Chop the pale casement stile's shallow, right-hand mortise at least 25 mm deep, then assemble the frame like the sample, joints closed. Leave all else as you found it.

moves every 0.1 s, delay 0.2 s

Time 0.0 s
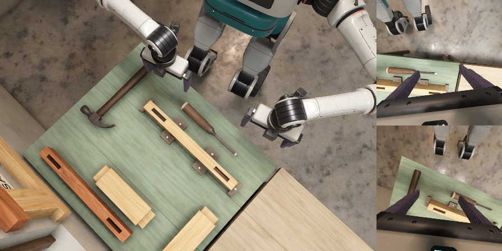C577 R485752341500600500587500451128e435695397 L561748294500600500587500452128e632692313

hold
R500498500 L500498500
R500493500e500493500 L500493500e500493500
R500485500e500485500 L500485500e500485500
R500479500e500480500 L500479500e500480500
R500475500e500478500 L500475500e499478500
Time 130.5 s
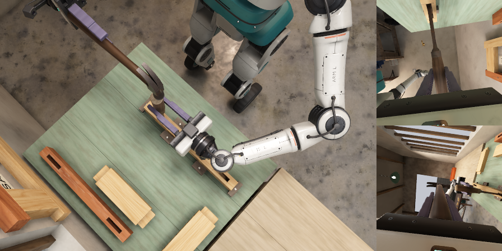C577 R450683342572492431506600494034e424692460 L476728315428512568432500427034e594705295

R497518501503499502500
R486597502519500520500e497484511
R480636506527501529500e497485509 L500506500
R487578506515501514500e500498504
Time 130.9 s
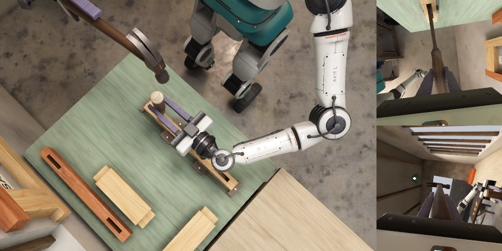C577 R453665341570476433517597484034e424693458 L476728316427512568432499427034e594705295

R500499501501500498500e501502501
R503453497500500498500e496486500
R501432497499500499500e493477498
R500444499497500499500e495482498
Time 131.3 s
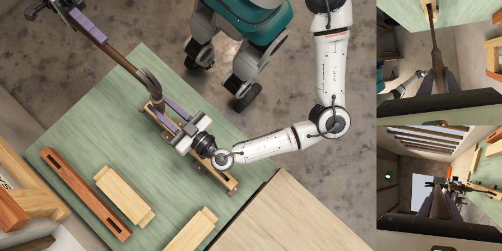C577 R448693343572499431501600499034e424692460 L476728316427512568432499427034e594704295

R500479500e499495499 L501505500
Re500502498
Re501505499
hold
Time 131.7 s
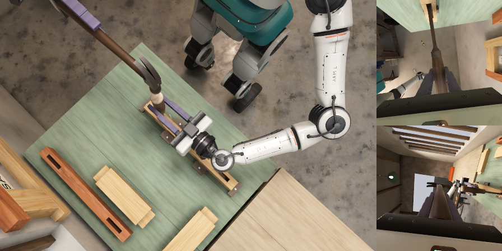C577 R448675342572501431499600501034e422684460 L476728316427511568432500427034e594705295

hold
R511462497484500483500 L500504500
R518435496474500473500
R510465499
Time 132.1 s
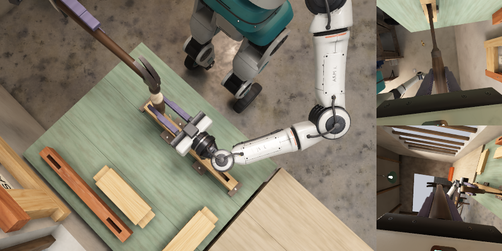C577 R448675342572501431499600501034e422684460 L476728316427511568432500427034e594704295

R498525500502500501500 L501504500
R487596502520500520500
R481636506528500529500 L501505500
R489577505515500515500
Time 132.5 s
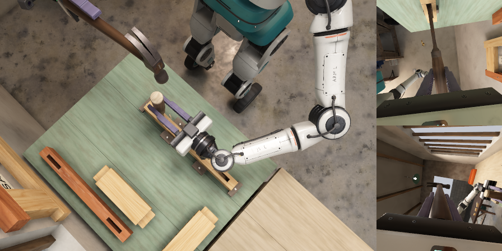C577 R452665341570475433518597483034e424692458 L476728316427511568432500427034e594704295

R501499501501501500500
R507465497498501497500
R508447496493500492500
R511415497484500484500
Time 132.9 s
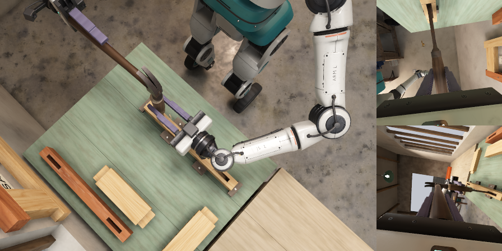C577 R448693343572500431500600500034e424692460 L476728316428512568432499427034e594704295

R511407497480500480500
R505450499489499489500
R497518501503499502500 L500504500
R486597502519501519500e498489511
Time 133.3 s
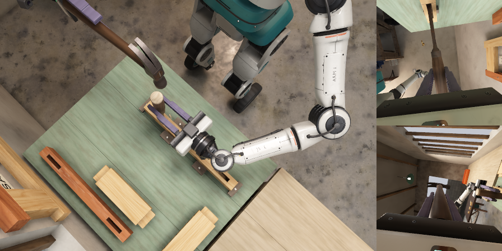C577 R453662341569474433519597482034e424693458 L476728316427511568432500427034e594704295

R481637506527501528500e498490508
R488578505515500515500e500499502
R501499501500500499500e501503501
R503453497499501498500e496486501
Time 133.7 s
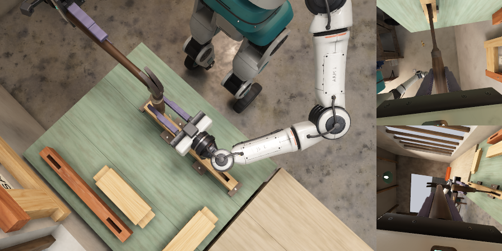C577 R447694343572505431495600503040e424691460 L476728316427512568432500427035e594704295

R501432498500500499500e493476498 L501505499
R500443500498500499500e495483496
R500479500 L501504500
R499496499498500498500
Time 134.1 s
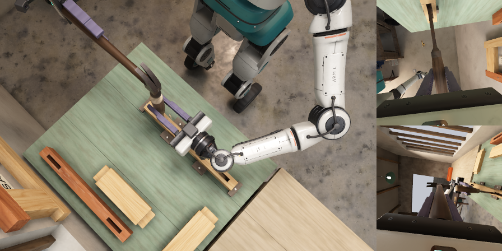C577 R448679342572501430499600501034e422686460 L476728316428512568432500427034e594704295

R500495499496500496500
L501505500
R500497500496499496500
hold
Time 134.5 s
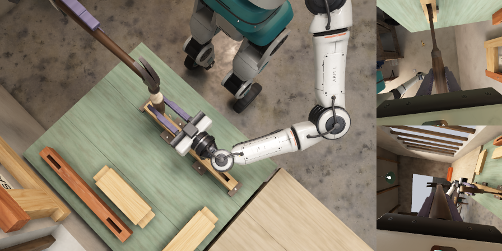C577 R448674342572502430499600502034e422685460 L476728316428512568432500427034e594704295

R500497499497500497500
hold
R502492499495500495500
R510465497484500484500
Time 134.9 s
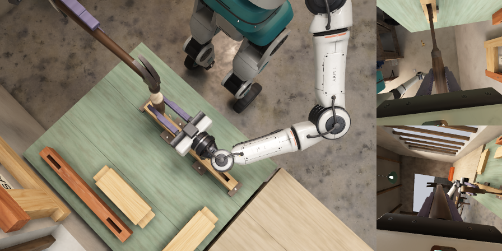C577 R448674342572500431500600501034e422685460 L476728316428512568432500427034e594704295

R516443495475500475500
R509470498485499484500
R498524500503499502500
R486595503520500521500 L500504500
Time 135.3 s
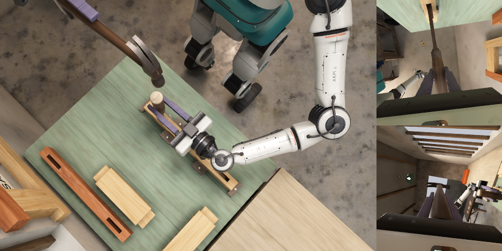C577 R453659341568469434522595478034e424694457 L476728316427511568432500427034e594705295

R480635507527501528500
R489578505514501514500 L500505500
R502501500500500498500e499496502
R508466497497500495500e496489501
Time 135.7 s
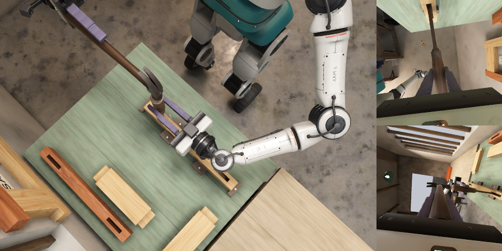C577 R447695343572503431497600501040e424693460 L476728316427512568432500427035e594704295

R509446496493500492500e497493499
R511414496484500484500e499500494 L501504501
R511407497480500480500e501508488
R505451499489499489500e501507492
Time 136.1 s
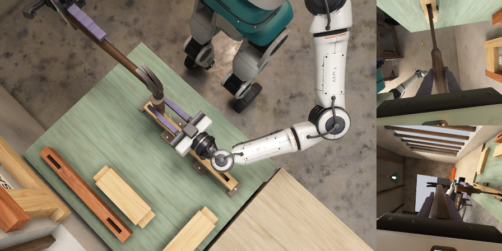C577 R450683342572492431506600494034e424691460 L476728315428512568432500427034e594705295

R497518501503499502500e500500501
R486596502519500519500e500494509
R480636506527501528500e500495508 L500505500
R489579506515500515500e500500502
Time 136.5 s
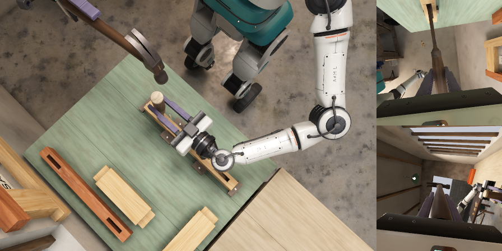C577 R452665341570476433517597484034e423691458 L476728316427512568432499427034e594705295

R501498501502500501500e500500501
R503453497501501500500
R501432498500500499500
R500444500
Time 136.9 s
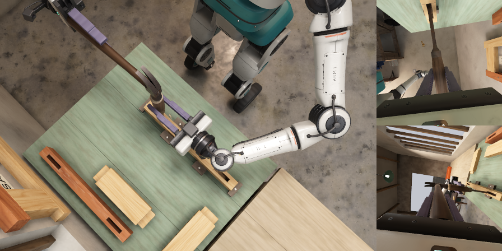C577 R447693343572500431499600500034e424692460 L476728316428512568432499427034e594704295

R501480501498500499500
hold
R499495499496500496500 L501504500
hold
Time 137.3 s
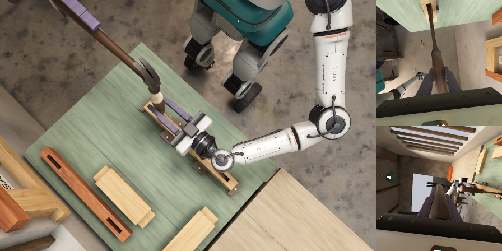C577 R448675342572503430498600502034e422685460 L476728316427512568432500427034e594705295

R501497499497500496500
L501505500
R502492500494500495500
R511463497484499484500
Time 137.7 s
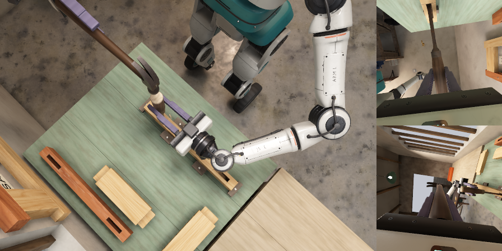C577 R448674342572501431499600501034e422685460 L476728316427512568432500427034e594705295

R519440496475499474500
R511468499485499484500
R498524501503500502500
R487596502520501521500 L500505500
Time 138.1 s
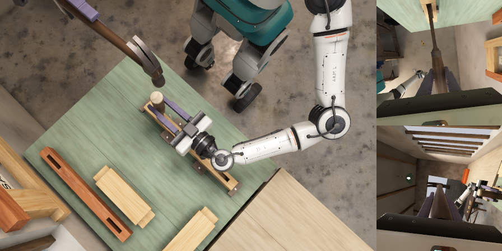C577 R452660341569473433519596481034e424693458 L476728316427511568432500427034e594705295

R482636506527500528500
R489577505514500514500
R501500501499500498500e499496502
R507465497497500495500e497489502
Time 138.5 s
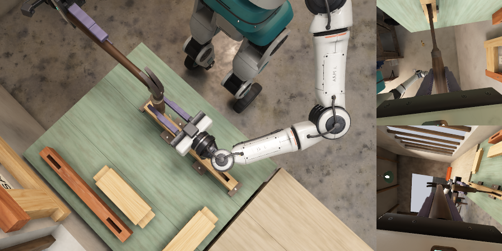C577 R448693342572505431496600503036e424691460 L476728316427512568432500427035e594705295

R508446496493500491500e498493500
R511414497484500485500e499500495
R511408497481500481500e501509489
R505450499489499489500e501508492
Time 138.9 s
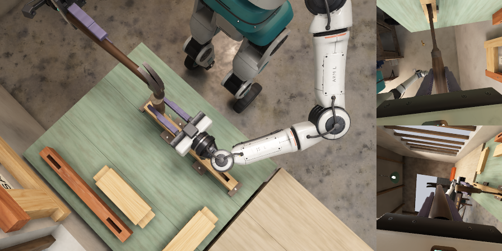C577 R451678342571488431509599492033e424691460 L476728316428511568432500427034e594705295

R497518501503499502500e501502502
R486597502520500520500e500494510
R481636506527500529500
R489579505515500515500
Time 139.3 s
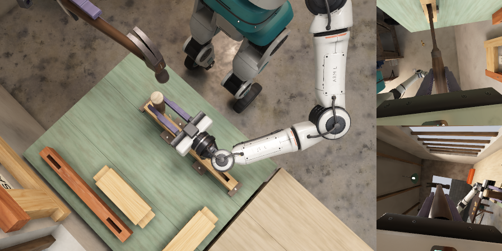C577 R453665341571477433516597484033e423691459 L476728316427511568432500427034e594705295

R500499501501500499500 L501506500
R503453497500500498500
R501432497500500499500
R500443500497500499500
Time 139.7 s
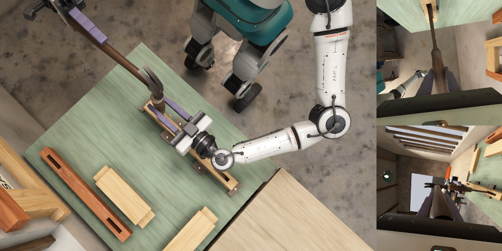C577 R448692343572500431500600500033e424692460 L476728316428512568432499427034e594704295

R500480501 L501505500
hold
hold
hold
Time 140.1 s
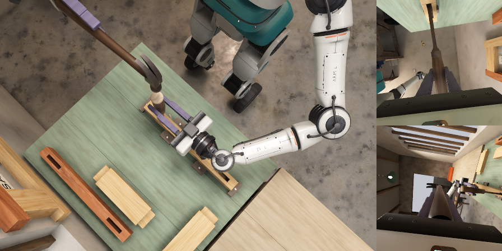C577 R448674342572502431498600502033e422685460 L476728316427511568432500427034e594705295

R501497499497500496500
R505479496490500489500
R512448492477499477500
R511453493478499477500
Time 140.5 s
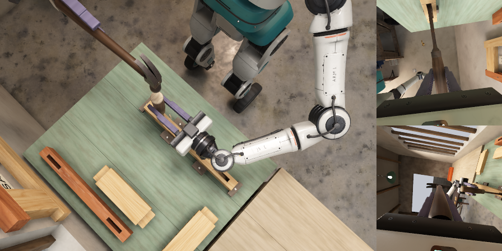C577 R448674342572501431499600501033e422685460 L476728316427511568432500427034e594705295

R502495498493500491500
R492560502512500512500
R484627507526500528500e496482513
R484615507523500523500e498488508
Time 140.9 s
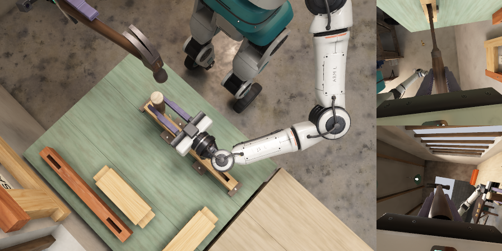C577 R451665340570475433518597483033e424693457 L476728316427511568432500427034e594705295

R495527503504500503500e501502502
R505484499500500498500e499497501
R510448496495500496500e498495500
R506457497495500495500e499498499
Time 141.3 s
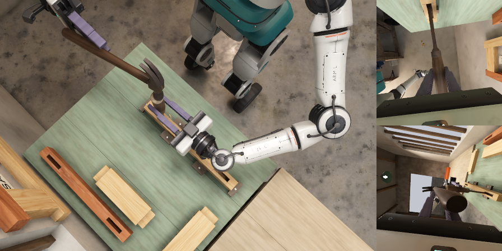C577 R447695342572501431500600501005e424691459 L476728316427511568432500427034e594705295

R502480499
hold
hold
R500500500
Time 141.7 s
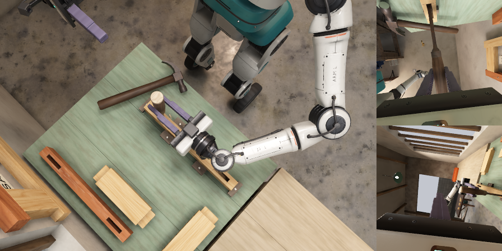C577 R449680341572493431505600495000e423691459 L476728316427512568432500427034e594705295

hold
hold
hold
R496503502503500503540
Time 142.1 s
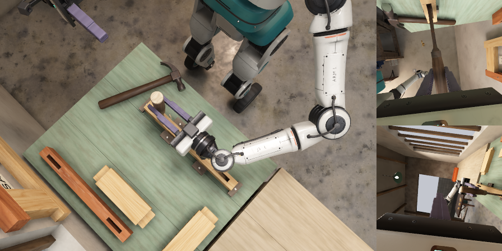C577 R449680341572493431505600495000e423691459 L476728316427511568432500427034e594705295

R493506505508500508540
R489509510513500514540
R485511515518500519540
R481513518521500522540
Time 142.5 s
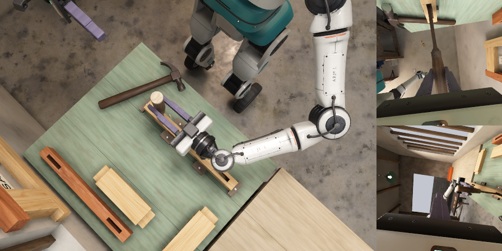C577 R447683344572509431493600506016e422685461 L476728316427511568432500427034e594705295

R479514519522500523520
R478515519522499523500
R481515517520496524500
R486517512516491524500
